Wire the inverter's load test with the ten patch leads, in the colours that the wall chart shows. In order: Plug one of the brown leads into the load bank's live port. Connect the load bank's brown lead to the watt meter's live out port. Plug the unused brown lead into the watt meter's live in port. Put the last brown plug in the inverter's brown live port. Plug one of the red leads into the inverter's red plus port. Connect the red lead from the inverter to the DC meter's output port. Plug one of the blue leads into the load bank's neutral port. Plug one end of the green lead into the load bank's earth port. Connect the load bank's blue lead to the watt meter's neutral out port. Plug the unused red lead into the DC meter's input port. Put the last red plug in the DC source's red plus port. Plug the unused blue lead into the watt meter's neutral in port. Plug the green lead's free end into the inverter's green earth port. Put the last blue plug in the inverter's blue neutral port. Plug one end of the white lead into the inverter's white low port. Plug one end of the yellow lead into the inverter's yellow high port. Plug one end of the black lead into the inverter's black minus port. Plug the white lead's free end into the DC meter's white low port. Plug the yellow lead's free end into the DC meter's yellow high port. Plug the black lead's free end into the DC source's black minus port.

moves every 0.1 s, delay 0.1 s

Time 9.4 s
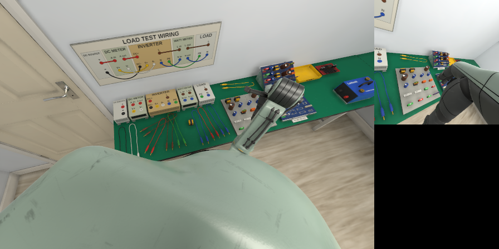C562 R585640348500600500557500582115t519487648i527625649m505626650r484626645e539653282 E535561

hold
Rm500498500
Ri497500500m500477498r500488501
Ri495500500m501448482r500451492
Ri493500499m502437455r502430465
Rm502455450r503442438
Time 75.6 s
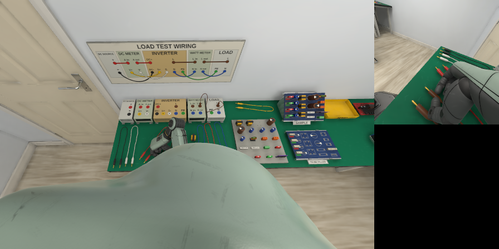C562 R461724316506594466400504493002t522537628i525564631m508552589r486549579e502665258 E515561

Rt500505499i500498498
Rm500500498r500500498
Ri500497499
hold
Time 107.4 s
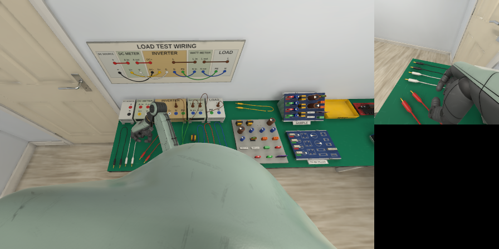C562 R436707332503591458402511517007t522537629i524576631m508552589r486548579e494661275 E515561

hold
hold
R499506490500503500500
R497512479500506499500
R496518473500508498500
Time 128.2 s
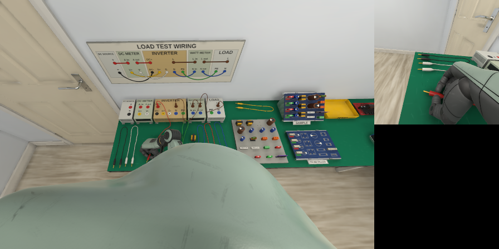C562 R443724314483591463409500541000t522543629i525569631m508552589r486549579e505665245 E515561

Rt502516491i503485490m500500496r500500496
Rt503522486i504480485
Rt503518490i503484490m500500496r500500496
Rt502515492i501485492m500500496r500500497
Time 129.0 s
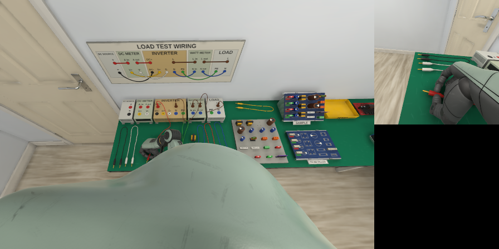C562 R443724314483591463409500541000t522544628i526567630m508552580r486549571e505665245 E515561

Rt503513493i502487493m500500497r500501497
Rt503515492i503486491m500501498
R500496500501500499500t503518490i503483489r500501498
R499489501502500499500t503520489i502481488m500501499r500501499
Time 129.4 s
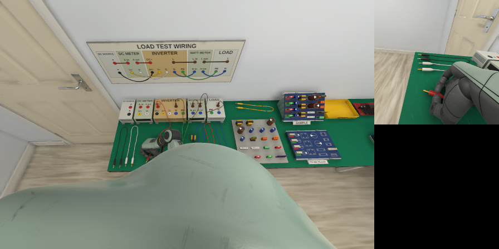C562 R443724314484592463409500541000t523545628i526567631m508553576r486551568e505665244 E515561

R499479505504501498500t503516492i502485491m500501499r500501499
R499471508506501496500t502511494i501489493m500501498r500501498
R498464512509501494500t502510495i501490494r500501499
R497458517511502493500t503513493i503487492
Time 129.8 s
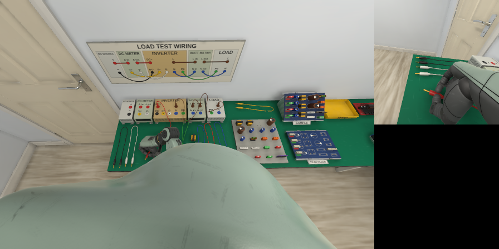C562 R443714317488595471409501542000t522545628i524568631m508554575r486552566e505665244 E515561

R497455519512502492500t503515492i503485491m500500501r500500501
R496454520513501492500t503517490i503483489
R496455521513501492500t503519488i502481487
R497456521513502492500t503521487i502479486
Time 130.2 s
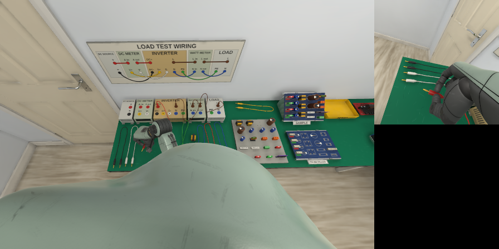C562 R442694327499600490411504545000t523545628i526567631m508554575r486552567e503665250 E515561

R497456521513502492500i503480486
R496456522513502492500
R496458524513501492500
R495460527513501492500
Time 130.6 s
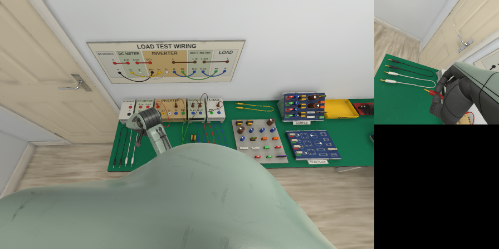C562 R441674337511599510413505549000t523545628i525568631m508555575r486552567e496664261 E515561

R495464530513502491500t504519489i504481488
R495467534513502491500t503516491i503484490
R495472538513502492500t503514493i503487492
R495477541513502492500t503516491i503485490
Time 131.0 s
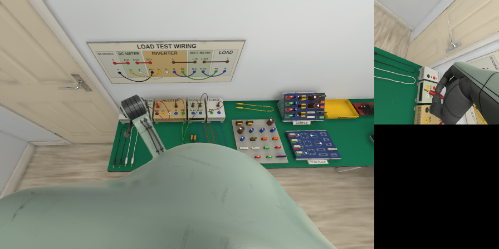C562 R439658353524593529415506552000t523545628i525567631m508555575r486552567e486660274 E515561

R494483543514501492500t503518489i503482488
R493488546514501492500t503520488i501480486
R494495547514502492500t503521487
R494500548514502492500
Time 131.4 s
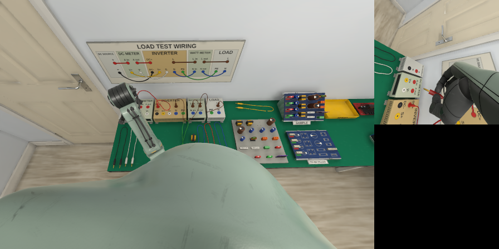C562 R437650373536581546417506556000t523545628i525567631m508555575r486552567e480656282 E515561

R494506547515501492500
R494513546515501492500
R494524540515501492500
R495536532515501492500
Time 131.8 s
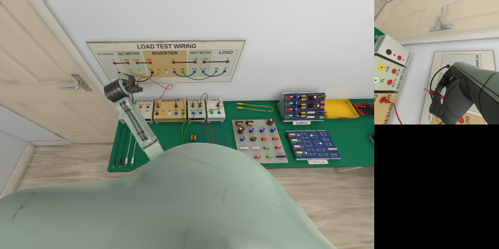C562 R435655397549562561420504560000t523545628i525567631m508555575r486552567e477654284 E515561

R497545518515501492500
R499551503514501492500
R499551494513500492500
R499549492512500493500
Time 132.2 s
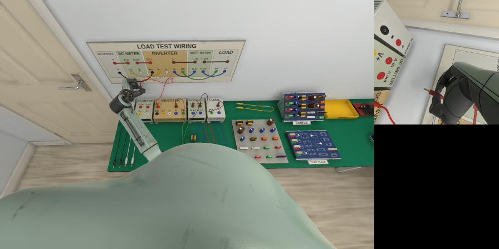C562 R435671402557545569422502563000t523545628i525567631m508555575r486552567e479657277 E515561

R499543493509500495500
R500535496505500497500
R501525498503499499500
R500512498501499500500
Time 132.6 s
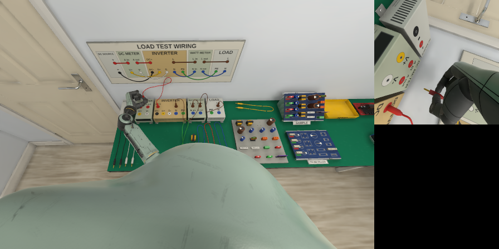C562 R434688400560532573423500563000t523545628i525567631m508555575r486552567e480658274 E515561

Rt503520488i504481487
Rt503518490i504483489
Rt502513493i503486492m500500499r500500499
Rt501509495i502490494
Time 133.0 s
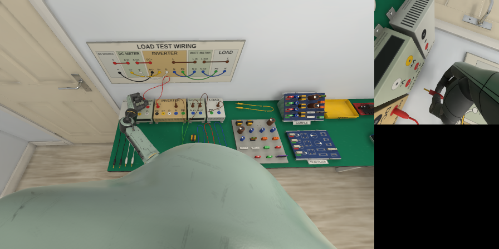C562 R434689400560532574422499563000t523545628i525567631m508555575r486552567e480658274 E515561

Ri502491494
Rr500500501
hold
hold
R501508501500500499500
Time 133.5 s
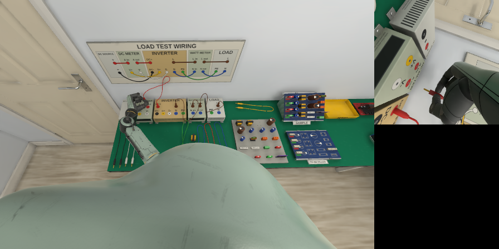C562 R434689400559532574422499563000t523545628i525568631m508554574r486552567e480658274 E515561

R502516501499500498500
R502520501
R501519501499499499500
R500514500499499499500
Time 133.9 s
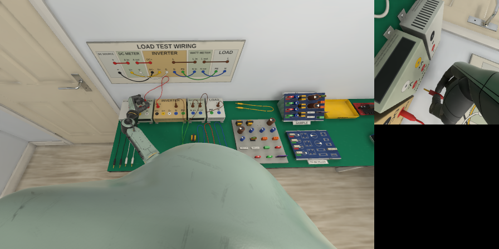C562 R435696400560531574422502563000t523545628i525568631m508554574r486552567e480658275 E515561

R500509500
R500506500
R500504500
R500503500
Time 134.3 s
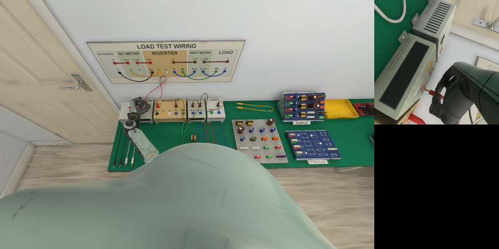C562 R435700400560531574422503562000t523545628i525568631m508554574r486552567e479658276 E515561

R500504500
R500503500
R500503500
hold
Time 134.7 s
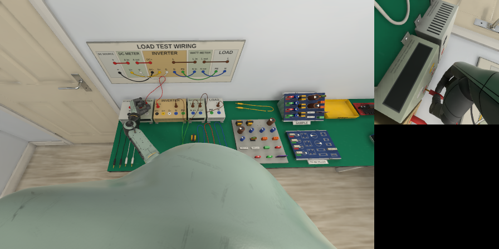C562 R435702400560531574422503562000t523545628i525568630m508554574r486552567e479657277 E515561

hold
Rm500500501
Rt502511494i502488493
Rt502514493i503486492
Rt503517490i504483489
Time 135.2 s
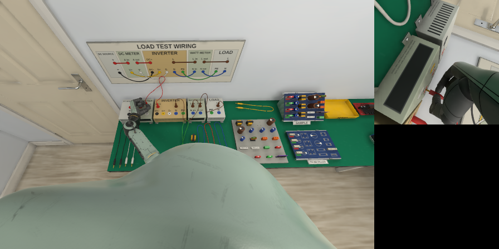C562 R435702400560531574422503562000t523545628i525568631m508555575r486552567e479657277 E515561

R501501499t503521488i504480487
R502503499t504523485i505477484
R501503499t504524484i506476483
R501505499
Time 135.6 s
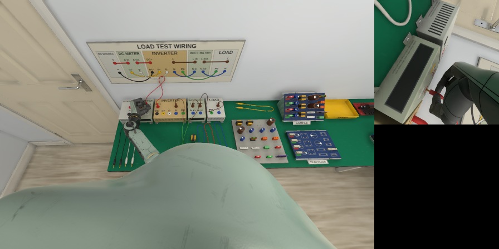C562 R435702400560531574422502562000t523545628i524568631m508555575r486552567e479657277 E515561

R501507499
R502508499
R502508498
R502510498
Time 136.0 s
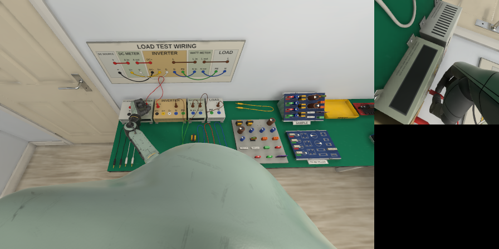C562 R435704400560531574422502562000t523545628i524568631m508555575r486552567e479657277 E515561

R502512498
R503513498
hold
hold
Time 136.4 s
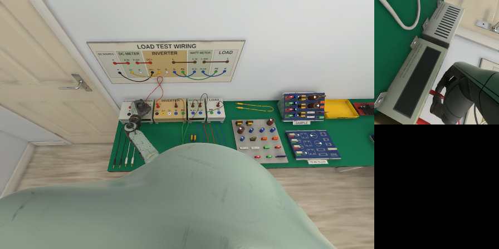C562 R435705400559531574422501562000t522546628i524568631m508555575r486552567e478657278 E515561

R502505499t503517490i504482489
R501500500500500499500t501505497i501494497
Rt500499500i500501500
R501500500
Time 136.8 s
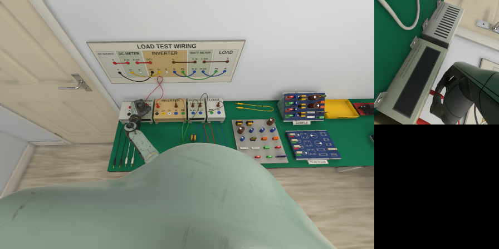C562 R435705400560531574422502562000t522545628i524568631m508555575r486552567e479657277 E515561

R501500500500500500500t500499500i500501500
Rt500499500i500501500
R501500501t500496500i500503500
Rt500492500i499507500m500499505r500498504
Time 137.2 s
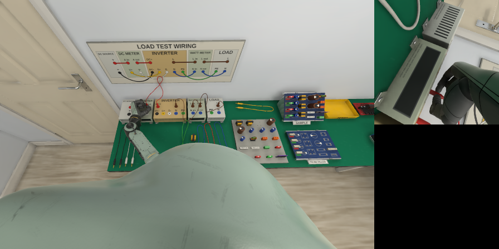C562 R435705400560531574422502562001t522543628i524571631m508555575r486552567e478657277 E515561

R499499498i499507500m500498508r500498506
R497498496t500497501i499503500m500498509r500499506
R494497493m500500507r500499507
R491495489m500500506r500499506
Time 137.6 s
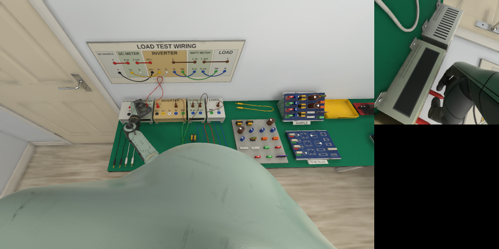C562 R433704397560531574422502562008t522537629i523577631m508553586r487550576e478657276 E515561

R488490486r500498505
R487486484
R489484485
R492485489
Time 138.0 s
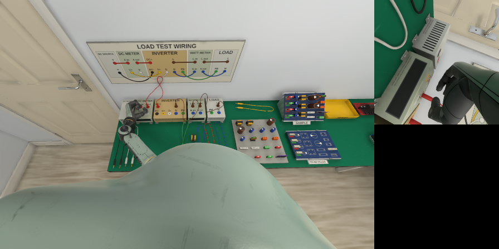C562 R428698391559531574422502562008t522537629i523576631m508552589r487548580e479659272 E515561

R496490495
hold
hold
hold
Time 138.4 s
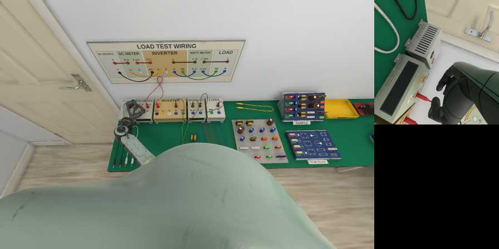C562 R427696390560531574422502562008t522537629i523576631m508552589r487548580e479659271 E515561

R499495500e499495500
R499487500e499487500
R500480500e500481500
R501475500e501479499
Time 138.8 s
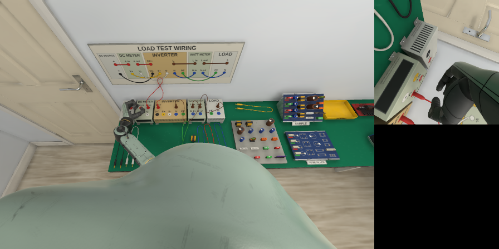C562 R427696390560531574422502562008t522537629i523576631m508552589r487548580e479659271 E515561

R501475500e501479499
R500478500e500479500
R500480500e500479500
R500483500e499479500
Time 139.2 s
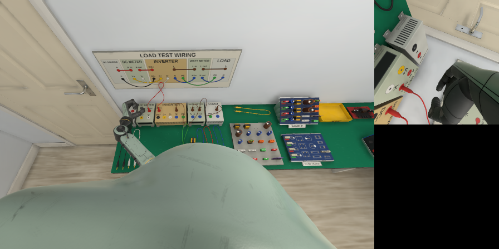C562 R427695390560531574422502562008t522537629i523576631m508552589r487548580e479660271 E515561

R500491500e499484501
hold
R500500500
hold
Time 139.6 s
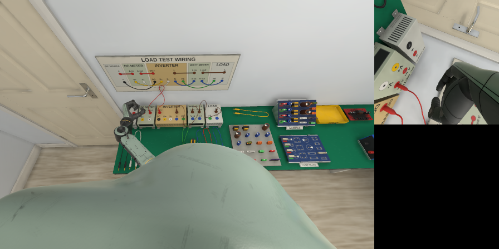C562 R427697390560531574422502562008t522537629i523576631m508552589r487548580e478659271 E515561

hold
R501499499t500499500
R505495496497500502500
R510491493495500503500
R518492487492499504500
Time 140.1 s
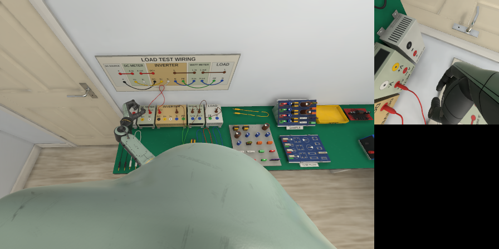C562 R429695389559534573422502562008t522537629i523576631m508552589r487548580e481660269 E515561

R525495481490499506500
R531499477488499507500
R534502475486499508500
R535504474485500508500
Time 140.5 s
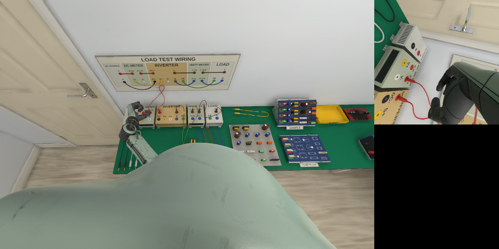C562 R440695380553551567420505560009t522536629i523576631m508552589r487548580e493664259 E515561

R536506474485500508500
R536508474485499508500
R536508474485499508500
R535509474485500508500
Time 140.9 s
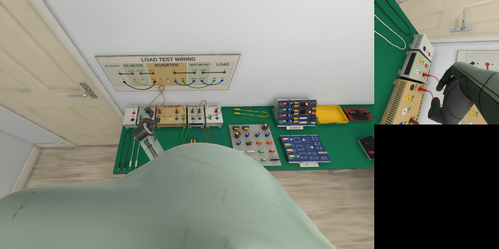C562 R455698367544572554418508556009t522536629i523576631m508552589r487548580e503665249 E515561

R535510474485500508500
R535510474485499508500
R535511475484499508500
R536512475484500508500
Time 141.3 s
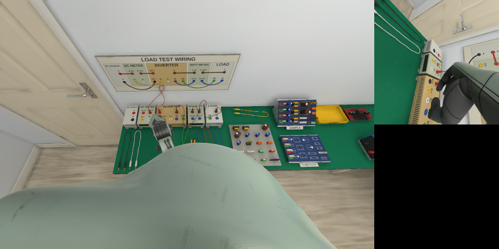C562 R470703355532587537415509552009t522536629i523576631m508552589r487548580e506665241 E515561

R536512475484500508500
R536513474484500508500
R536514474484500508500
R535515475484499507500
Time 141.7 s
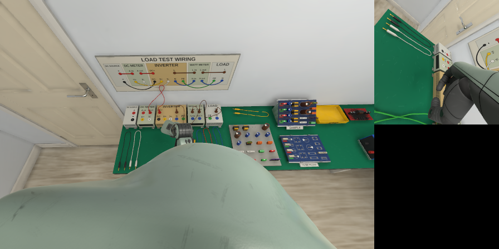C562 R487709340517597514413509549009t522536629i523576631m508552589r487548580e504665238 E515561

R535515475484499507500
R535515475484499507500
R535516475484499507500
R535517474483499508500
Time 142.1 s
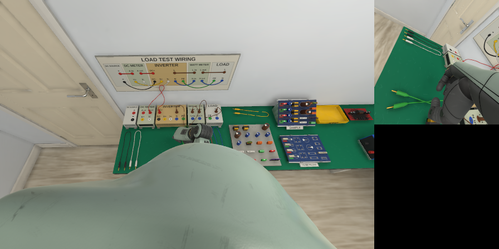C562 R499714330507600495411508545009t522536629i523576631m508552589r487548580e503665242 E515561

R534517475483499508500
R530517479485500506500
R525516483488500504500
R518514487490499503500
